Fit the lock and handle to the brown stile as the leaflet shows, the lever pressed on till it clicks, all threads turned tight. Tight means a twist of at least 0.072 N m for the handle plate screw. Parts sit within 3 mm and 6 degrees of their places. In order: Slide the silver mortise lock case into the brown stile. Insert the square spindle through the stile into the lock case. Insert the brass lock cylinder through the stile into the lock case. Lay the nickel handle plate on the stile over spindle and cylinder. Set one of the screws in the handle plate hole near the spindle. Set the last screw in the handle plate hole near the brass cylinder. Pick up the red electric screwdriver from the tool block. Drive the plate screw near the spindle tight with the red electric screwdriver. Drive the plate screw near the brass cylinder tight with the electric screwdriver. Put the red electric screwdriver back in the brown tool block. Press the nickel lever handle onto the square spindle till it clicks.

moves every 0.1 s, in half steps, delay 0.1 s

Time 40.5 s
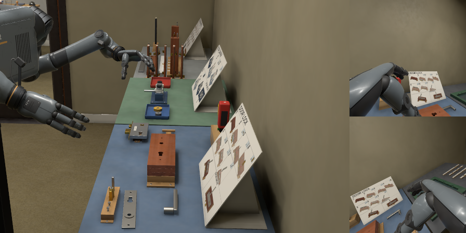C522 R431620538554558561572505431096t517487622i529606624m506607625r482607621e303619515 L466629690525557422410543503096t517513622i529394624m506393625r482393621e349635710

hold
B502500505
B507500518
B513500536
R506502501 L504502501 B519501551
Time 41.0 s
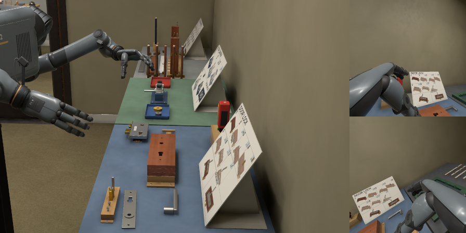C522 R437619542551558564576505435096t517487622i529606624m506607625r482607621e312619512 L464628696529557423410543498096t517513622i529394624m506393625r482393621e347635709

R510502502 L506504503 B523501561
B525502565
R501500502 B524502564
B523501559
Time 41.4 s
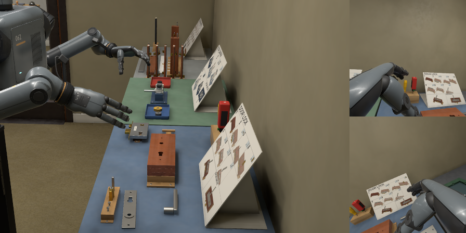C522 R463620560537558572587505451096t517487622i529606623m506607625r482607621e345619505 L459629716543557430412543480096t517513622i529394624m506393625r482393621e341635706

L496498500 B519501547
B513501534
R497500496 B506500517
L496498498
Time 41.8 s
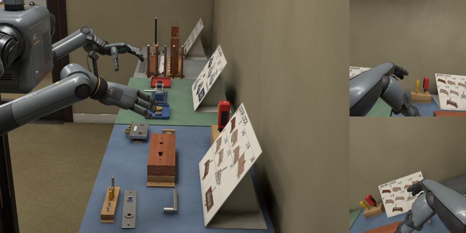C522 R476620572529558576592505461096t517487622i529606623m506607625r482607621e364619505 L454629727551557435414543471096t517513622i529394624m506393625r482393621e337635703

R493498496 L497498496
L499498497
hold
hold
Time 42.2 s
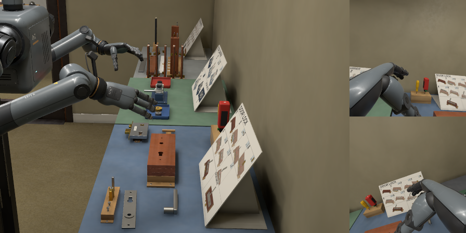C522 R474620571529558576592505461096t517487622i529606623m506607625r482607621e363619505 L455629726550557435414543471096t517513622i529394624m506393625r482393621e338635703

hold
hold
hold
hold
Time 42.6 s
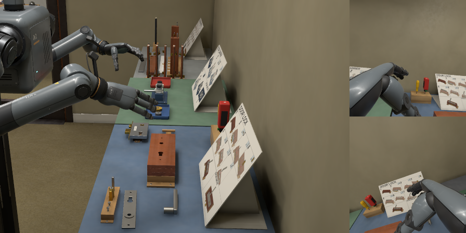C522 R474620571529558576592505461096t517487622i529606623m506607625r482607621e363619505 L454629726550557435414543471096t517513622i529394624m506393625r482393621e338635703

hold
hold
Lr501511502
Lr504542495
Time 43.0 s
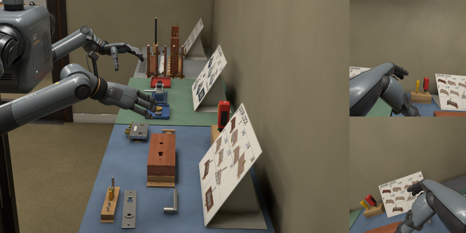C522 R475620571529558576592505461096t517487622i529606624m506607625r482607621e363619505 L455629726551557435414543471096t517513622i529394624m506393625r482395621e338635703

Lr505564468
Lr504554450
Lr501527455
hold
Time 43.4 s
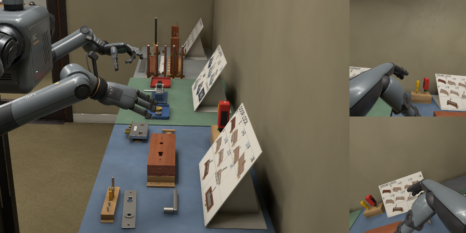C522 R474620571529558576592505461096t517487622i529606624m506607625r482607621e363619505 L454629726551557435414543471096t517513622i529394624m506393625r487461574e338635703

Lr500501492
Lr500499495
hold
Rr501490501
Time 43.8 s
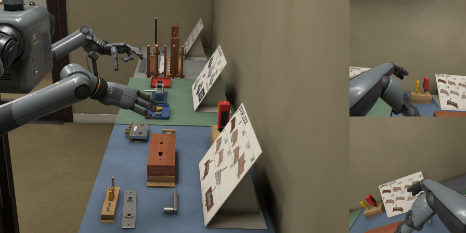C522 R474620571529558576592505461096t517487622i529606623m506607625r482607621e363619505 L454629726551557435414543471096t517513622i529394624m506393625r487460568e338635703

Rr504458495
Rr505436468
Rr504447448
Rr501474453
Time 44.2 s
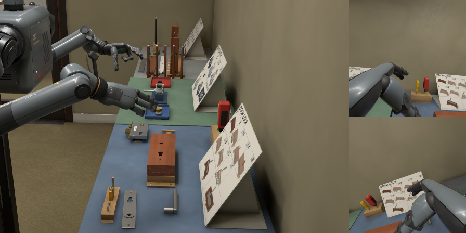C522 R474620571529558576592505461096t517487622i529606623m506607625r487544594e363619505 L454629726551557435414543471096t517513622i529394624m506393625r487460567e338635703

Rr500496474
Rr500500492
Rr500500497
R499500502502500501500
R499498506508502502500
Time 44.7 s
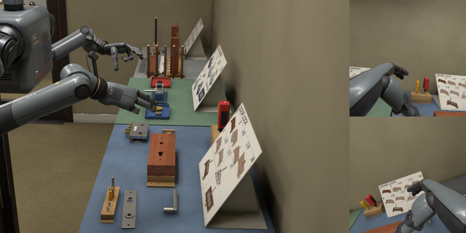C522 R474620571529558576592505461096t517487622i529606623m506607625r487540567e363619505 L454629726551557435414543471096t517513622i529394624m506393625r487460567e338635703

R495492513519502506500e499502502
R493488521534504512500e498502504
R493484526547506519500e497506505
R493476530557508524500e497508505
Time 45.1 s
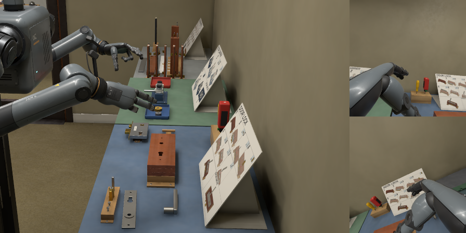C522 R473617575528544585590519461096t517487622i529606623m506607625r487540567e362620505 L454629726551557435414543471096t517513622i529394624m506393625r487460567e338635703

R493470530572510530500e496510507
R495466527582512538500e493512510
R498462520591514547500e493514512
R504460509598516553500e492516514
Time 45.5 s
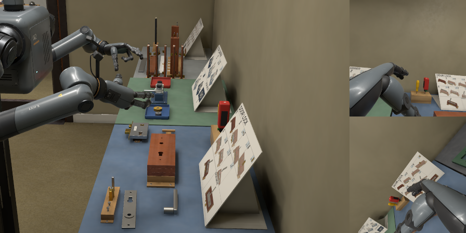C522 R472609581531498595576560477096t517487622i529606623m506607625r487540567e361622507 L454629726551557435414543471096t517513622i529394624m506393625r487460567e338635703

R511466497605516562500e490518515
R518474484614516571500e489518517
R523488474617516577500e489518517
R530504466622514582500e489520519
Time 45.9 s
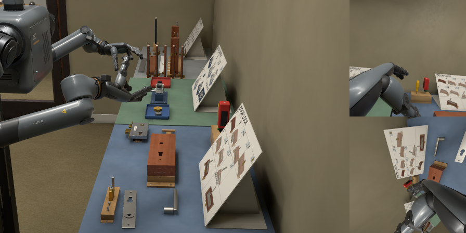C522 R476600578557449565537586535096t517487622i529606623m506607625r487540567e359626511 L454629726551557435414543471096t517513622i529394624m506393625r487460567e338635703

R533524461625512588500e489520519
R533546461626510591500e489518521
R530566466627508594500
R527584476627508594500
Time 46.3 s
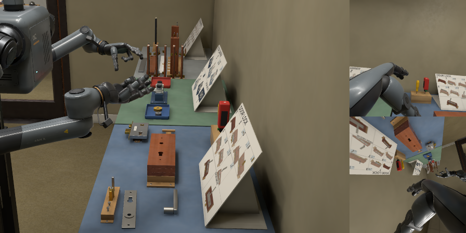C522 R486611567596474506498516599096t517487622i529606623m506607625r487540567e357630515 L454629726551557435414543471096t517513622i529394624m506393625r487460567e338635703

R523602487626512596500
R522618505617516595500
R520630527596520591500
R513630548570520581500
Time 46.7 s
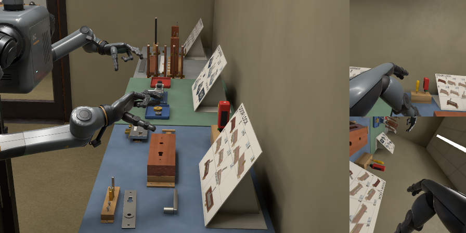C522 R490635566593537499523444580096t517487622i529606623m506607625r487540567e358635520 L454629726551557435414543471096t517513622i529394624m506393625r487460567e338635703

R500622564545514572500e527528526
R487608570528508565500e527524526
R473592574519502558500e528518520
R466580570513498551500e525516516
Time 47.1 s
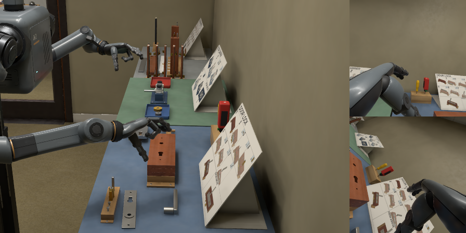C522 R487666583558581512564446555096t517487622i529606623m506607625r487540567e364640526 L455629726551557435414543471096t517513622i529394624m506393625r487460567e338635703

R465566565511496542500
R466550554508496536500
R471536541504496527500
R477526531503496520500
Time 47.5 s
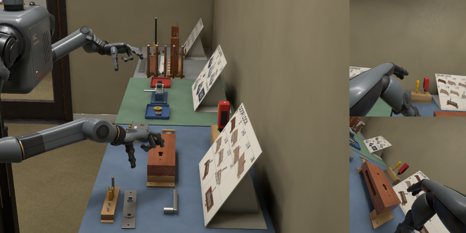C522 R479678596533593519575462554096t517487622i529606623m506607625r487540567e368643529 L454629726551557435414543471096t517513622i529394624m506393625r487460567e338635703

R486514517502496513500
hold
R500500500500500500500
hold
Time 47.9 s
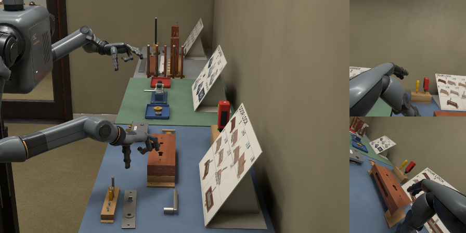C522 R477680598528594520577466555096t517487622i529606623m506607625r487540567e370643529 L454629726551557435414543471096t517513622i529394624m506393625r487460567e338635703

hold
Rt500503501i500498501m500497500 L502496517510510499500t500499500i500501500m500501500
Rt500504501m500498500 L504494534522520498500i500501500m500501500
Rt500516504i500493502m500492501r500500498 L506492544524524497500t500494502i500503501m500504500r500500499
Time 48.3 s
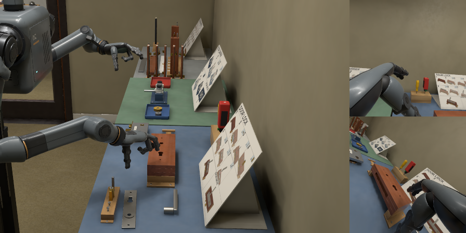C522 R476680598528594520577466554096t517489623i529605624m506605625r487540567e370643529 L455628729546562436413546481096t517513622i529395624m506394625r487460567e341635709

Rt500503501i500497501m500496500r500500499 L507492545524524497500t500499501i500500501m500501500
Rt500505500i499494500m500495500r500500501 L506490540526524498500
Ri499493500m500495500r500500501 L505490532526524498500
Ri500497500 L505492525525524495500
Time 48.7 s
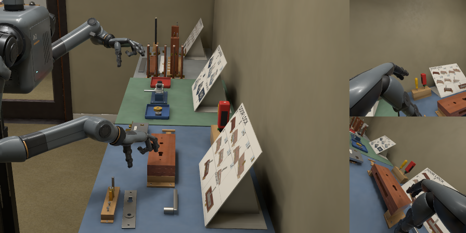C522 R477680598528594520577466554087t517496624i528598625m506600625r487540567e370643529 L456627738537572441413549504096t517511622i529396624m506395625r487460566e350631720

Rt500503500i500496500m500493500 L505494516525524495500t500499500m500501500
Rt500505500i500497500m500496500 L505494507526524498500i500499500
Rt500508500i499494500m500494500 L504496500526524498500
Rt500510500i499491500m500495500 L504496493526526498500
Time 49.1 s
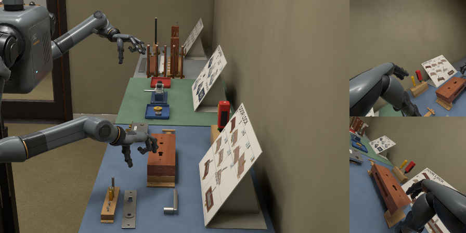C522 R477680598528594520577466554074t517502624i528592625m506593625r487540567e370643529 L456626741528583451418547533096t517511622i529396624m506396625r487460566e356627727

Rt500505500i499490500m500493500 L503496486526526498500
Rt500504500i499491500m500494500 L503500481524524497500
Rt500506500i500496500m500493500 L504502480524524497500
Rt500509500i500496500 L503506477527524496500
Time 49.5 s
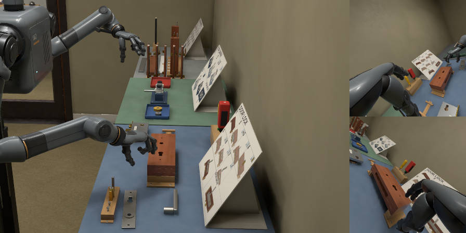C522 R477680598528594520577466554060t517508624i527582625m506586625r487540567e370643529 L457626738522590461426541553096t517510622i529396624m506396625r487460566e359624731

Rt500505500i500495500m500493500 L504514472527524496500
Rt500508500 L504528468524524497500
Rt500505500i499494500m500493500 L502544462524524497500
Rt499509500i499494500m500494500 L502566458522522498500
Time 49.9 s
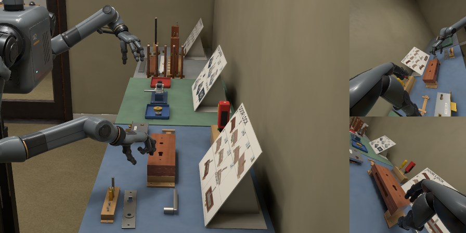C522 R477680598528594520577466554045t517516624i526577625m506579625r487540567e370643529 L458631732519595476439530574096t517510622i529396624m506396625r487460566e360623732

Rt500505500i499493500m500494500 L502582455517518498500
Ri499493500m500494500 L501590453515516497500e482512483
Rt500504500m500494500 L501592453515514497500
Rt500502499i500497499m500497499 L498592453514514499500
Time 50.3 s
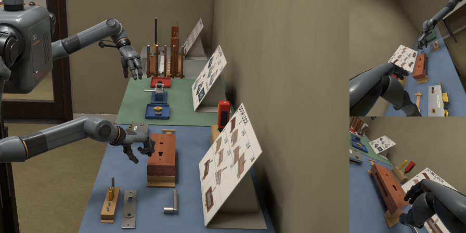C522 R477680598528594520577466554030t517523624i525568625m506570625r487540567e370643529 L458652722518598488452519586096t517510622i529396624m506396625r487460566e357626729

Rt500508498i500495498m500496498r500500499 L498592453514514499500
Rt500502500i500500499m500498500r500500499 L501592453515514497500
Rt500503500i500498500m500498500 L502590454515514497500
Rt501507499i500497500m500496500r500500498 L500590454514514499500
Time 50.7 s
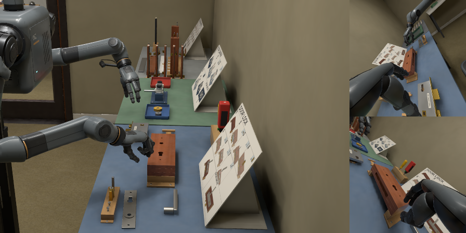C522 R477680598528594520577466554023t517527623i525566624m506567624r487540566e370643529 L458673711519598497462510592096t517510622i529396624m506396625r487460566e356629725

Rt501512497i499494499m500494498r500500497 L500588454514512499500
Rt500498500i500502500m500501500r500500501 L500578459514512499500
L499562468511510497500
Rt499491502 L499534481505506498500
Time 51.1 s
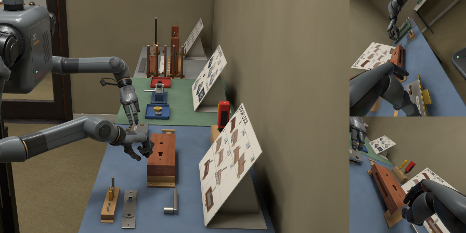C522 R477680598528594520577466554014t518533622i525563624m506564623r487540565e370643529 L458689704519598505470501595096t517510622i529396624m506396625r487460566e357632722

Ri500502501
L500500500
L499500502
L500502500
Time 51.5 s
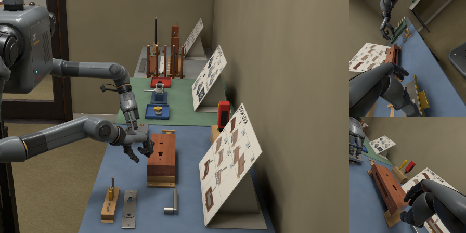C522 R477680598528594520577466554024t517526623i525567625m506567624r487540566e370643529 L458692702520598506472500596096t517510622i529396624m506396625r487460566e358633722

L503514499501500498500
L504528497499500497500
L504530497
L503528499
